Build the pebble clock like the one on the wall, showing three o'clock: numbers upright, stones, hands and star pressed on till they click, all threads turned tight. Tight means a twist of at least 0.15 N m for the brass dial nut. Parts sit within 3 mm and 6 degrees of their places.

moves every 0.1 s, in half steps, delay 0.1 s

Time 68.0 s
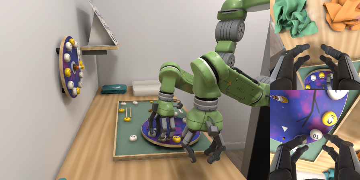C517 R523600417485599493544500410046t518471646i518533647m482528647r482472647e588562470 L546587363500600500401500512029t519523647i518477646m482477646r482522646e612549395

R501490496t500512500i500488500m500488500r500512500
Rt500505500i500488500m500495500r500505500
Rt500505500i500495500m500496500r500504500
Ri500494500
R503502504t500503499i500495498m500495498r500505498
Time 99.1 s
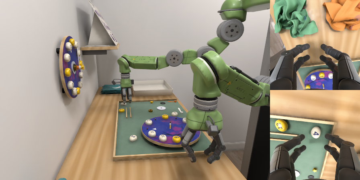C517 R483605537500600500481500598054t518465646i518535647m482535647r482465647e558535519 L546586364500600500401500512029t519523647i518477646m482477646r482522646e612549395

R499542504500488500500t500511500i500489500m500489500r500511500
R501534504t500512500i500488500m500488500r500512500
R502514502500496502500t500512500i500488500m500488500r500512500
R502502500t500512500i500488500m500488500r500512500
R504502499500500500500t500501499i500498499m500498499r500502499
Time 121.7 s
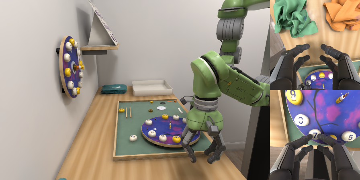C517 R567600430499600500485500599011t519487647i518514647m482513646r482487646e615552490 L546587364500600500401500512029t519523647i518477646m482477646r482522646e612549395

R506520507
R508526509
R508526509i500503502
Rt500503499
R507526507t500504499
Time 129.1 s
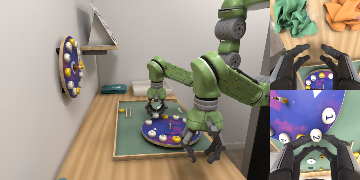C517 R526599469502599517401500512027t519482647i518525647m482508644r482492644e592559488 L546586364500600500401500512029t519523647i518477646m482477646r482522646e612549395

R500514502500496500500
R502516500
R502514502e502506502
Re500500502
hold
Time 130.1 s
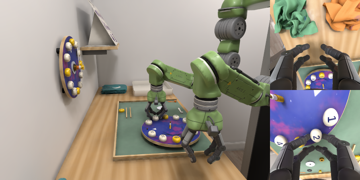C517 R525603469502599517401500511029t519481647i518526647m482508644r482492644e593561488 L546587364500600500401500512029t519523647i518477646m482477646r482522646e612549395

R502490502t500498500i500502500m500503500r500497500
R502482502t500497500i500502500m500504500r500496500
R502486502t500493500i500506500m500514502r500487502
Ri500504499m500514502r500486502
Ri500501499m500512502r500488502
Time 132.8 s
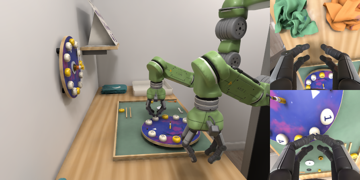C517 R524600469500599514401499511001t518492644i518508644m482513646r482487646e592560488 L546586364500600500401500512029t519523647i518477646m482477646r482522646e612549395

R502498502t501463504i500536505m500514500r500486500
R498486502t500483498i500545502m500517500r500483500
R495476503504494499500t500498497i500523498m500515500r500485500
R479480519506474501500t500505498i500500497
R459490539509452502500t500505499i500489499
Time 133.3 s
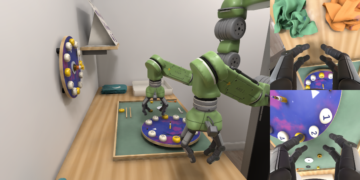C517 R523596469501598517400500506071t518461647i518548647m482533646r482467646e591557488 L546587364500600500401500512029t519523647i518477646m482477646r482522646e612549395

R439498553511434502500i500490500
R427502560513422503500i500494500
R423506561514418507500
R425506562512416510500
R429506562510416510500
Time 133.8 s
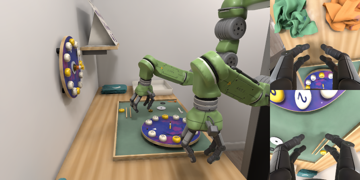C517 R502597486481596523424500436055t519464646i518536647m482535646r482465646e585559492 L546587364500600500401500512029t519523647i518477646m482477646r482522646e612549395

R430506559509418513500
R430508559507418515500
R431508561505416515500
R433510561501416516500
R439512559499422516500
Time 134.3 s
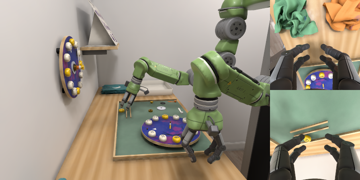C517 R484599500461592507484500401055t519464646i518536647m482535646r482465646e583561499 L546586364500600500401500512029t519523647i518477646m482477646r482522646e612549395

R451510549499436515500
R466508535498454511500
R484508520499476506500
R497508505
R502504500
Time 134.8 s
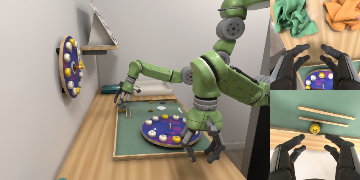C517 R473603509454588487528500404055t519464646i518536647m482535646r482465646e578559508 L546586364500600500401500512029t519523647i518477646m482477646r482522646e612549395

hold
R502500500
hold
R502504500t500503500i500497500m500498500r500503500
R504522499t500508500i500492500m500492500r500508500
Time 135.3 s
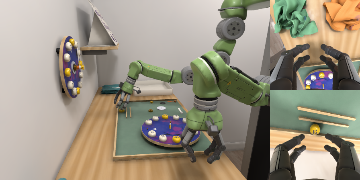C517 R473603509454588487527500404055t519464646i518536647m482535646r482465646e578559508 L546586364500600500401500512029t519523647i518477646m482477646r482522646e612549395

R504540497t500512500i500488500m500488500r500512500
R502532500t500512500i500488500m500488500r500512500
R502514500t500512500i500488500m500488500r500512500
Rt500511500i500488500m500488500r500512500
Rt500501499i500496499m500498499r500502499
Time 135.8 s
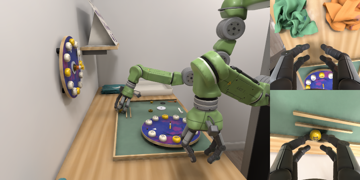C517 R473609508454588487527500404028t519480647i518524648m482519647r482482647e579561508 L546586364500600500401500512029t519523647i518477646m482477646r482522646e612549395

Rt500504498i500491497m500496498r500504498
Rt500505496i500489495m500496497r500504497
Rt500508497i500487496m500493498r500507498
Rt500508498m500495499
hold
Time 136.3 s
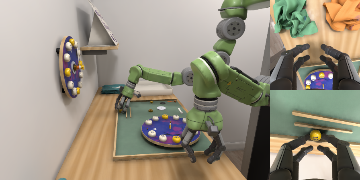C517 R473609508454588487527500404027t519480646i518523646m482512644r482488644e579561508 L546587364500600500401500512029t519523647i518477646m482477646r482522646e612549395

Rr500501500
R504500501
R507480494500506500500
R514460481500516500500
R530458447500542500500t500507498i500489497m500501500r500499500
R547468413500568500500t500506498i500490498m500502501r500498501
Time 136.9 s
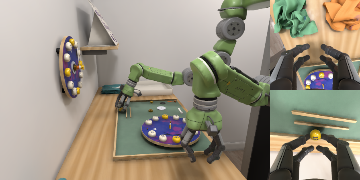C517 R475604506453588492518500402027t519480647i518523646m482511644r482490644e582562504 L546587364500600500401500512029t519523647i518477646m482477646r482522646e612549395

R556476397500580500500t500507497i500489497m500501500r500499500
R558478394500582500500i500487497r500501500
R558480396500582500500t500508497m500499499
R558482396500584500500t500508498
R560484396500584500500
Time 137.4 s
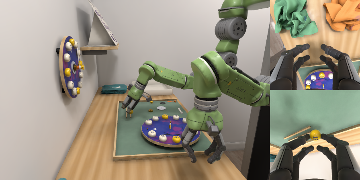C517 R489599481458588522453500412027t519480646i518523647m482511644r482489644e587563490 L546587363500600500401500512029t519523647i518477646m482477646r482522646e612549395

R562484393500584498500
R563482391500584498500
R562484395500582498500
R555488409500572500500
R544494428500556500500
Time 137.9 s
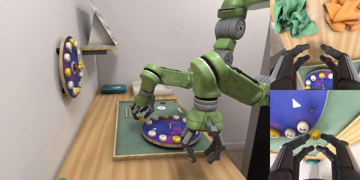C517 R506595453486588546404500471027t519480647i518523647m482511643r482490644e578549469 L546587363500600500401500512029t519523647i518477646m482477646r482522646e612549395

R527504462498532498500
R510512490
R503514504t500507498i500490497m500502501r500498500
R501508504t500505498i500493498m500505502r500495501
hold
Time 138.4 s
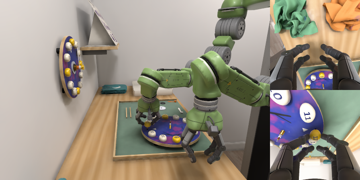C517 R512597443499588548400500498027t519479647i518523647m482512644r482489644e573543461 L546587364500600500401500512029t519523647i518477646m482477646r482522646e612549395

R502500502r500496501
Ri500493498
hold
hold
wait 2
R503496504
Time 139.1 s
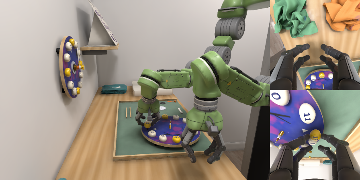C517 R512598443499588548400500498028t519479647i518523647m482516645r482485645e574544461 L546587364500600500401500512029t519523647i518477646m482477646r482522646e612549395

hold
hold
hold
R501506504
R501514504
R500514502
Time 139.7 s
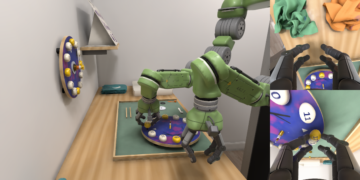C517 R512598443499588548400500498027t519479647i518523647m482516645r482485645e574544462 L546587363500600500401500512029t519523647i518477646m482477646r482522646e612549395

R502512502
R502506502
hold
hold
hold
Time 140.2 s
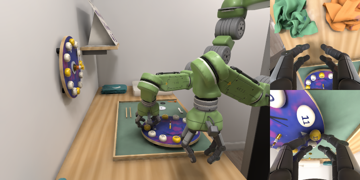C517 R512601443499588548400500498027t519479647i518523647m482516645r482485645e573545461 L546587363500600500401500512029t519523647i518477646m482477646r482522646e612549395

R503500504t500502499i500496499
R503502504t500499500i500499500
Ri500501500m500501500r500499500
R502496502t500499500i500502500m500502500r500498500
R502490502t500498500i500503500m500503500r500497500
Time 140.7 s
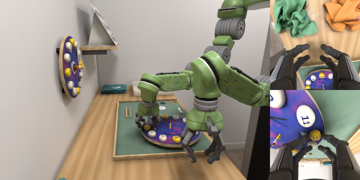C517 R512601444499588548400500498030t519478647i518524647m482516645r482484645e573545462 L546587363500600500401500512029t519523647i518477646m482477646r482522646e612549395

R502482502t500497500i500503500m500504500r500496500
Rt500496500m500507501r500493501
R503494504m500507501r500493501
Ri500500499m500506501r500494501
hold
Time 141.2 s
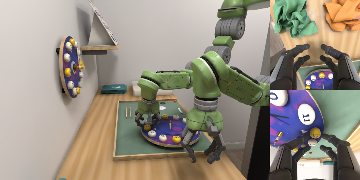C517 R512599443499588548400500498037t519474647i518527647m482523646r482477646e573544462 L546587363500600500401500512029t519523647i518477646m482477646r482522646e612549395

R502498502t500503500i500496500m500498501r500501501
R500492502t500509500i500491500m500492501r500508501
R499488504t500512500i500488500m500488500r500511500
R501490504t500504499i500495499m500495499r500505499
Rt500512495i500482493m500482493r500518493
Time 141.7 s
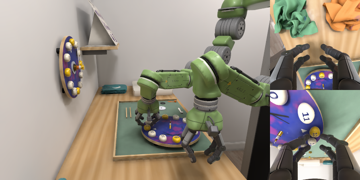C517 R512598444499588548400500498019t519483647i518518647m482517647r482482647e573544462 L546587363500600500401500512029t519523647i518477646m482477646r482522646e612549395

Rt500503500i500496500m500497500r500503500
Rt500507498i500490497m500489497r500510497
R502502502t500496502i500505503m500505503r500495503
R503508504t500503500i500496499m500495499r500504499
R505518505t500497502i500506503m500506502r500495502
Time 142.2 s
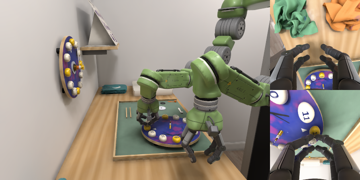C517 R512598444499588548400500498003t519489645i518508644m482508644r482491644e573544462 L546587363500600500401500512029t519523647i518477646m482477646r482522646e612549395

R509526506i500507504
R509526506i500509505r500496502
R509526506t500499501i500510505r500498501
Ri500511506
Ri500512507
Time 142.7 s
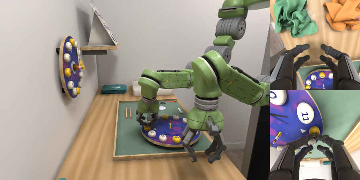C517 R512598444498588547400498498005t518487646i518508643m482513646r482487646e573545462 L546586364500600500401500512029t519523647i518477646m482477646r482522646e612549395

R509524506i500513507
Ri500515507
Ri500516508
Ri500518508
R507522507t501496500i500522508m500503500r500497500
R505510505t501489500i500530507m500509500r500491500
R503496504i500535507m500509500r500491500
R500484502t500494500i500536506
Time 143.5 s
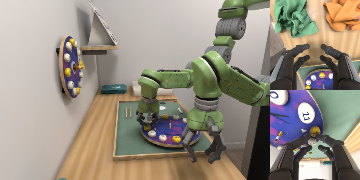C517 R512598444499588547400499498019t519479647i518515646m482518646r482482646e573545462 L546586364500600500401500512029t519523647i518477646m482477646r482522646e612549395

R498474502t499499500i500508500
R503466504i500488497
R507464503i500483497
R504470501
R502480502
